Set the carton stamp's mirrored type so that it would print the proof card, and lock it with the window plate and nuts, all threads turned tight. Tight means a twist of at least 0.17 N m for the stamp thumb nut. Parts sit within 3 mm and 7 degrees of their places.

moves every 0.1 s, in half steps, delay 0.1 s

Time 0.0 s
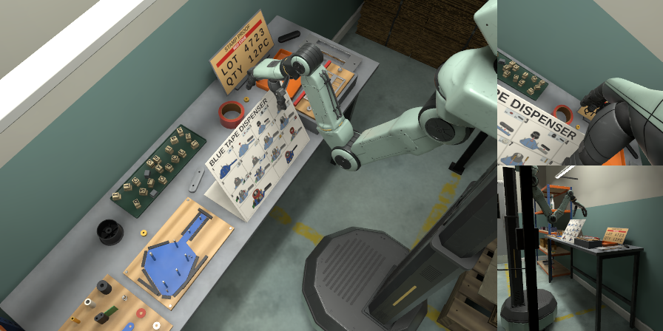C560 R509782485500600500424500565115t519487648i527625649m505626650r484626645e575794437

hold
Rm500498500
Ri497500500m500477498r500488501
Ri495500500m501448482r500451492
Ri494500499m502437455r502431465
Ri495500499m502457451r503444438
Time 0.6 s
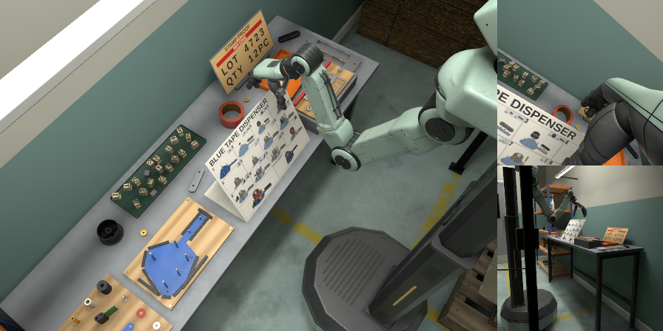C560 R509782485500600500424500565104t519487648i524625649m505596645r484604646e575794437

Rm502483467r504476447
Rm501496487
Rm500498492r500499493
Rm500499494r500500498
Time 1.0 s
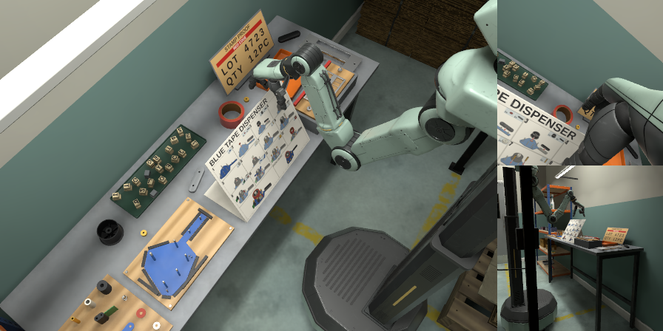C560 R509782485500600500424500565081t520487647i520620650m508553596r487549584e575794437

Rr500500499 B500500499
B502500495
B504500489
B505500484
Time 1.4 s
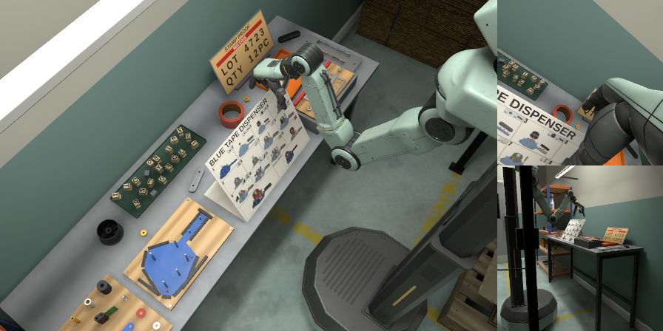C560 R510782485500600500424500565080t520487647i520620650m508552589r487549580e575794437

B506500479
R502500502 B508500473
B510500469
B512500464
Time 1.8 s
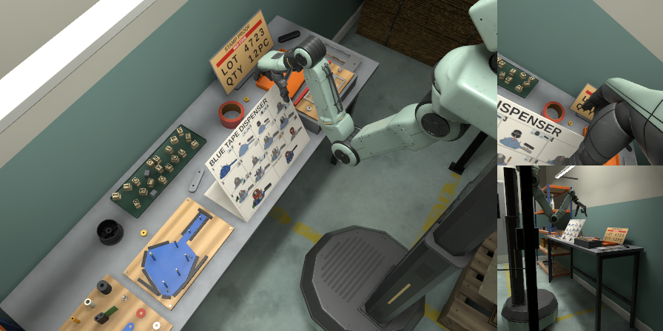C560 R514782495500600500429500570080t520487647i520620650m508552589r487549580e576794442

B513500460
B514499455
B516499452
B517499449
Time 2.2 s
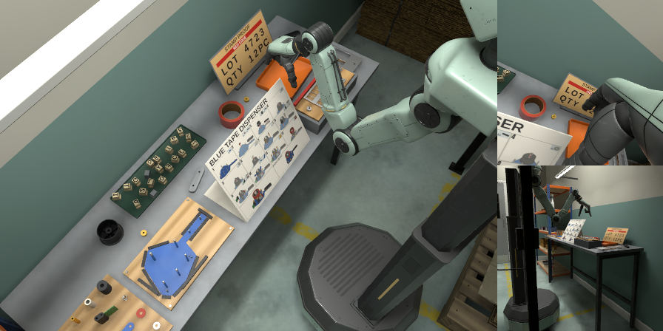C560 R523782512500600500438500578080t520487647i520620650m508552589r487549580e578794452

B518499445
B518499442
R502500502 B519499440
B520499437
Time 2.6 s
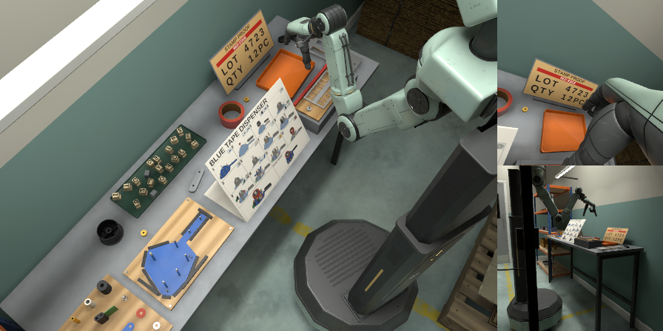C560 R539782533500600500452500588080t520487647i520620650m508552589r487549580e583794465

B521499435
B522499433
B522498432
B522498431
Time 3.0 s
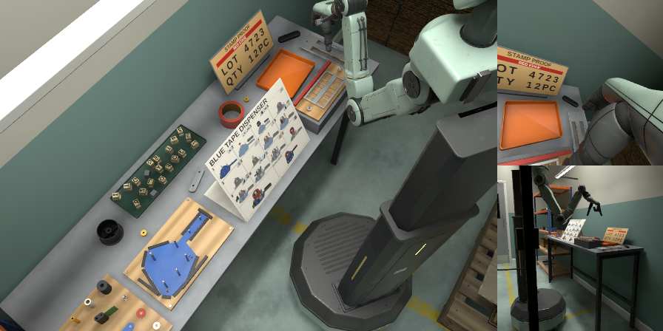C560 R562782555500600500470500595080t520487647i520620650m508552589r487549580e592794479

B522498432
B523498433
B523498432
B522498433
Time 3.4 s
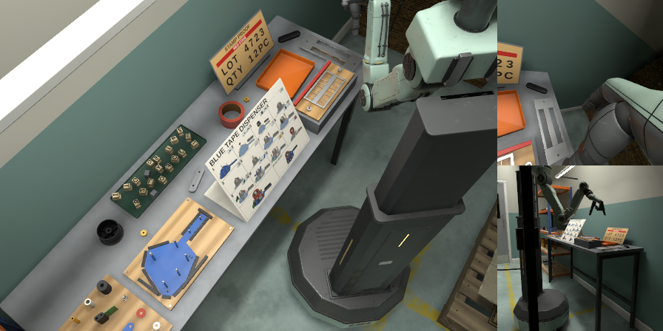C560 R592782572500600500491500600080t520487647i520620650m508552589r487549580e604794492

B521498434
B521498436
B520499438
B519499441
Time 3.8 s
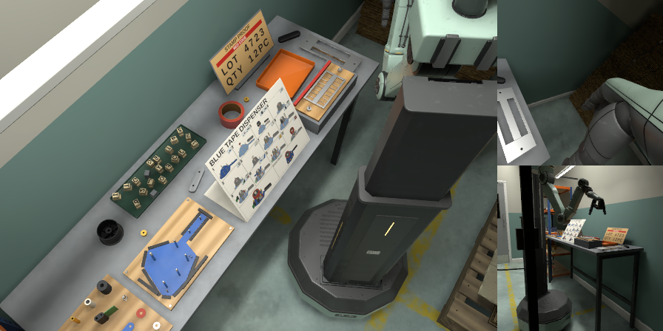C560 R623782583500600500512500599080t520487647i520620650m508552589r487549580e618794502

B519499442
B518499444
B516499448
B515499452
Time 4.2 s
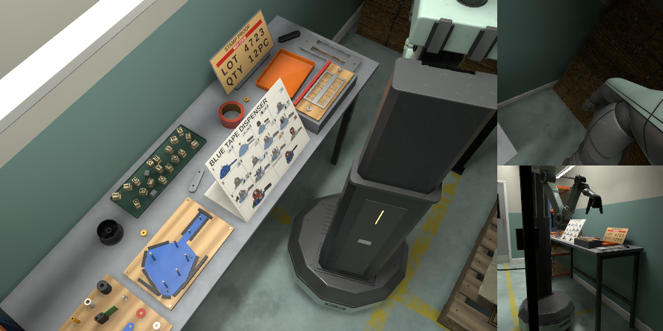C560 R651782587500600500530500595080t520487647i520620650m508552589r487549580e632794508

B514499456
B513499460
R498500500 B512499464
B510499469
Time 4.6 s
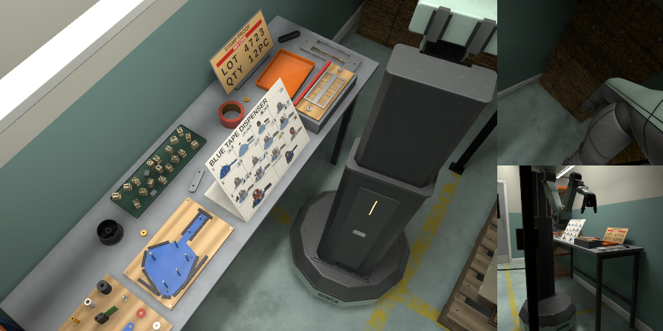C560 R673782586500600500543500590080t520487647i520620650m508552589r487549580e643794510

B508499474
R498498500 B507499479
B505499483
R498500502 B503499489
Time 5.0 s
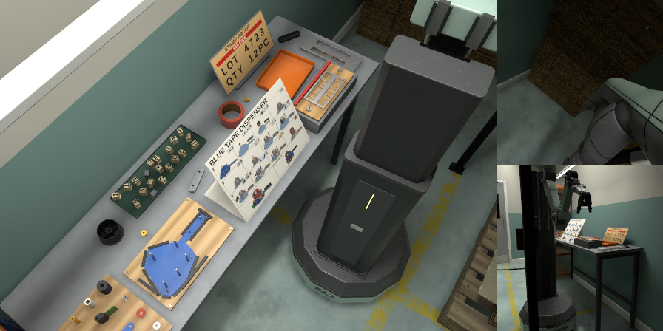C560 R686782584500600500550500587080t520487647i520620650m508552589r487549580e650794511

B502499494
B499499498
B493499499
B486499498
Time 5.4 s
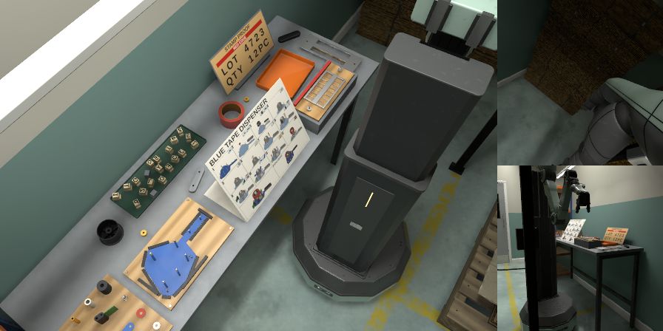C560 R689782584500600500552500586080t520487647i520620650m508552589r487549580e652794511

B479499496
B473500494
B467500491
B461500492
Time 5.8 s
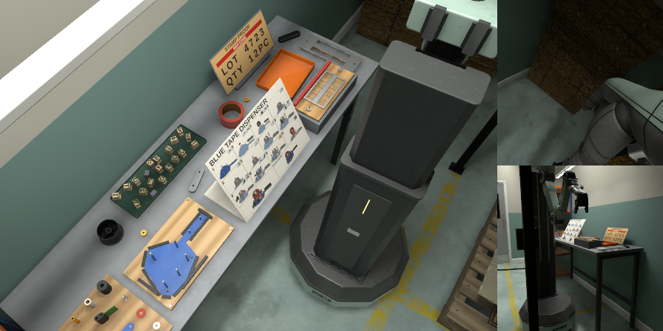C560 R683782577500600500551500586080t520487647i520620650m508552589r487549580e647794504

B455500493
B450501492
B446501492
B443501494
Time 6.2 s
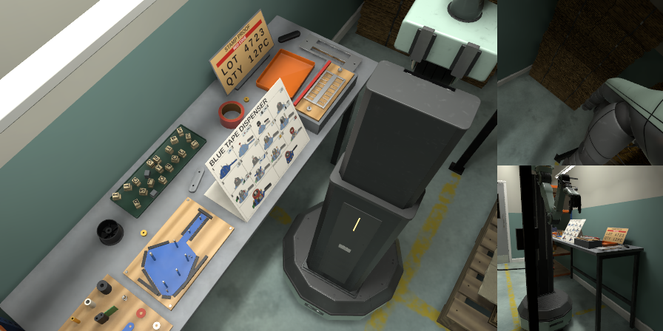C560 R675782559500600500552500585080t520487647i520620650m508552589r487549580e637794487

B441501494
B439501494
B437501495
B437501496
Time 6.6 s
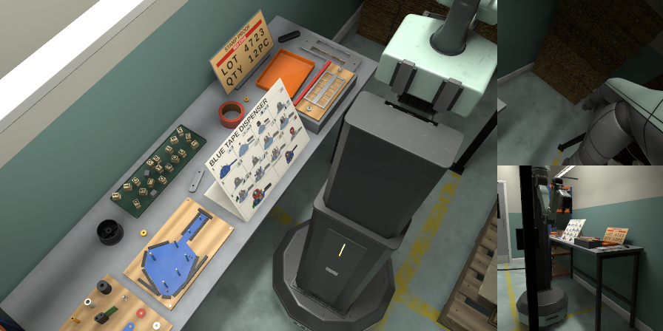C560 R664782539500600500553500585080t520487647i520620650m508552589r487549580e624794464

B438501496
B439501497
B441501498
B445501498
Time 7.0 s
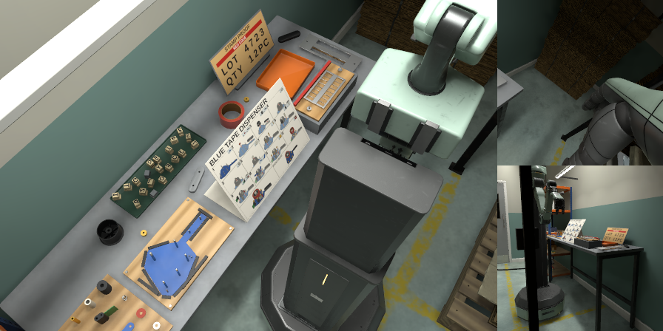C560 R649782511500600500554500584080t520487647i520620650m508552589r487549580e610794441

B449501499
B452501500
B457501500
B463501500
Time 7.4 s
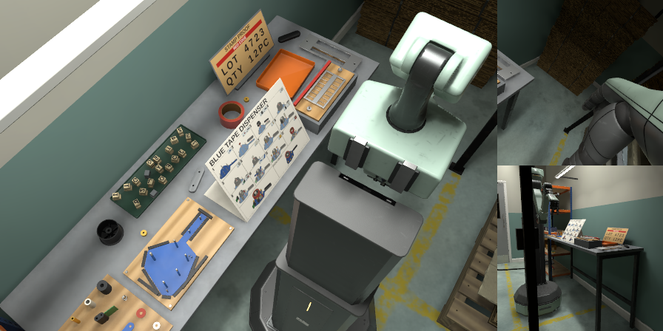C560 R637782491500600500555500583080t520487647i520620650m508552589r487549580e598794421

B469501501
B476501501
B483501501
B490501501
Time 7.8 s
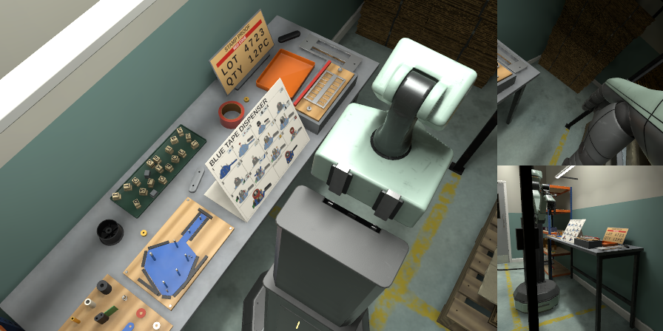C560 R630782479500600500555500583080t520487647i520620650m508552589r487549580e590794409

hold
hold
hold
hold
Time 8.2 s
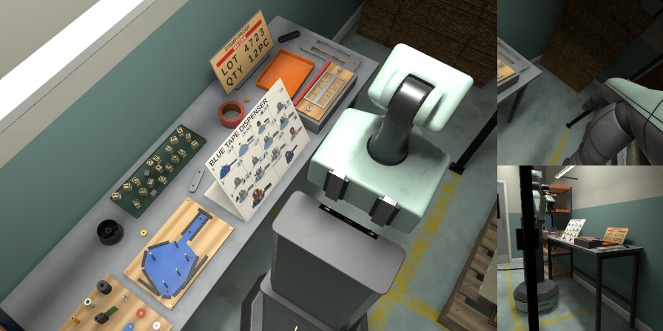C560 R628782478500600500555500583080t520487647i520620650m508552589r487549580e589794407

hold
hold
hold
hold
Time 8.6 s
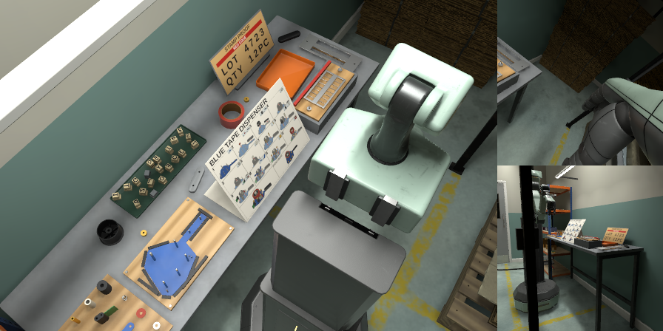C560 R628782477500600500555500583080t520487647i520620650m508552589r487549580e589794407

R480496500502498498500t500502501i500499500 B500500500
R454492501504496496500t500505501i500496500
R417498501507492493500t500508501i500494499
R389508501511488491500t500510501i500495499
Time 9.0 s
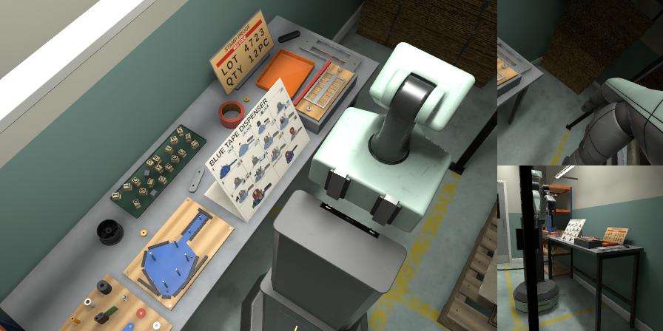C560 R624781478501600502554498584075t520489648i520614651m508552589r487549580e586795406

R377516501513486491500t500509500i500496498
R377518501513486491500t500506499i500495499
R383516502513488491500t500506499i500493500
R387516500513488493500t500508500i500491500
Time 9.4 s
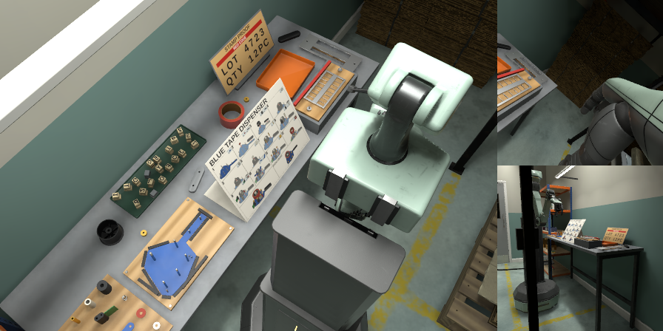C560 R598784478509599511545486588060t520501649i520608650m508552589r487549580e571801395

R390514499511486495500t500510500i500490500
R392512497509486495500t500510500i500490500
R392510493508488497500t500510500i500490500
R392508491508488499500t500510500i500489500
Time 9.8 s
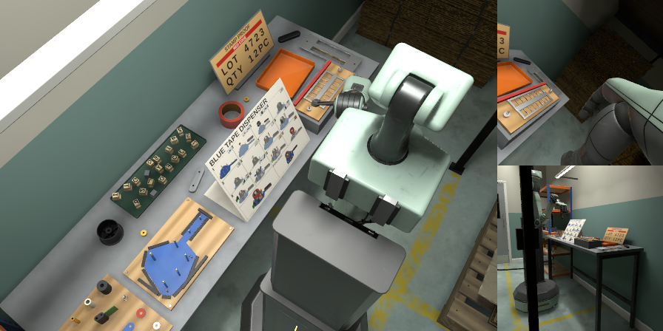C560 R574786478513597520536476590043t520512649i520595650m508552589r487549580e562804383

R395508487506488499500t500510500i500494500
R393506483504488498500t500510500i500495500
R391502481502486498500t500500499
R390500478500486500500t501510498i502485497m500501498r500500498
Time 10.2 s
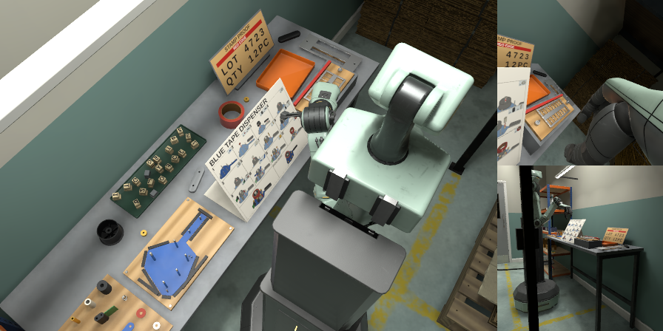C560 R553788476514596526528471591027t520523649i520586650m508552589r487549580e559805376

R386498474498486502500t500502500i500497500m500501501r499500500
R383494468496486502500t499503501r500500501
R381490464494486501500t500502500i500499500m500500501r500500501
R380488459492486501500t500502500i500502500
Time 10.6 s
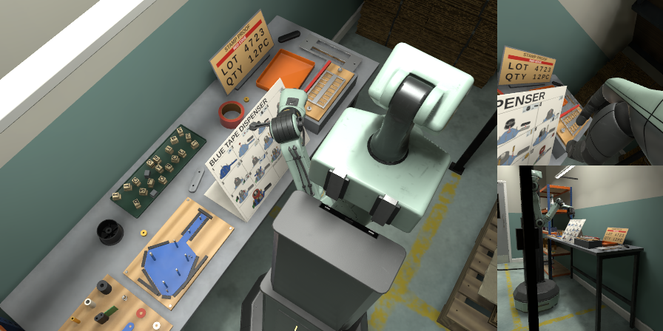C560 R525787469512595528517470594019t520528649i520580650m508553589r486548579e554804378

R380488457488486503500t500501500
R380488455488486503500
R380490455488486501500i499501500
R380494455490484501500
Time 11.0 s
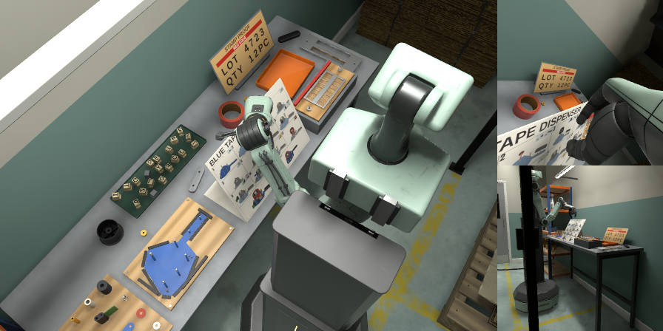C560 R498784459509597524508476597018t520530649i521582650m508553589r487549580e540802383

R380498457490484503500
R380502457490484503500
R380508459490482503500
R380514459490482503500
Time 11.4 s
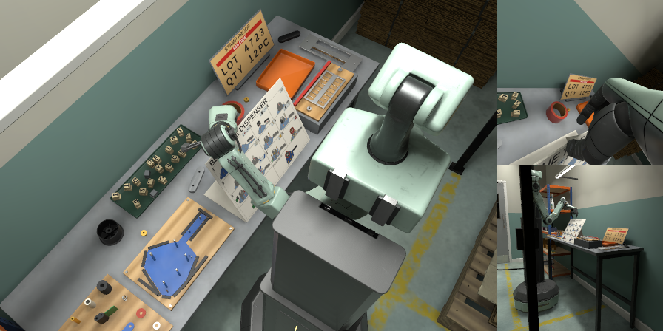C560 R471784448507598518496482598018t520530649i520582650m508553589r487549580e525797384

R379518461490480503500
R381522462492480503500
R383526462492480503500
R383530464491480505500
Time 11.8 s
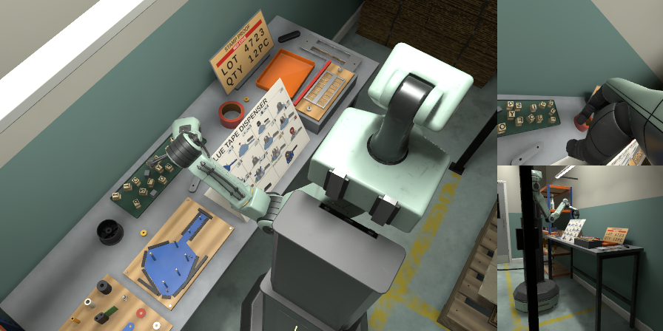C560 R445788439504599513483488598018t520530649i520582650m508553589r487549580e513791382

R383536466491480505500
R385542466491478505500
R387548468491478505500
R393558469494480503500
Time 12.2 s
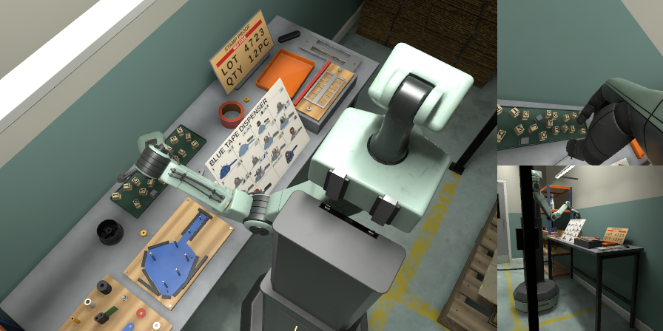C560 R419796430501600507468493594018t520530649i520582650m508553589r487549580e504785381

R404568472494482503500
R424572478494486503500
R455568489496492504500
R480550498
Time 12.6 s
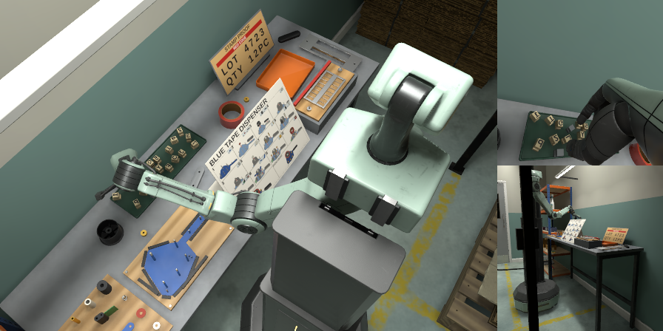C560 R399809423501600503457497590018t520530649i520582650m508553589r487549580e496779380

R496522504
R502504504500500504500
hold
hold
